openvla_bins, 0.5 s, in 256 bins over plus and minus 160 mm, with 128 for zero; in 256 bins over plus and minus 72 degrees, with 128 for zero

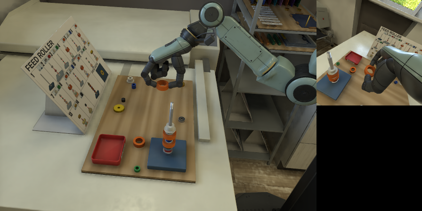R 13 -56 811, -8 91 40, -100 -8 -2, 20, tips 23 29 129, 23 82 130, 8 54 76, -13 51 68. Base. Camera 663, 3 -77 -64

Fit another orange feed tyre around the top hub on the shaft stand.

139 131 39 128 128 128 10 128 128 128 129 127 127 128 128 128 128 128 128 128 128 128
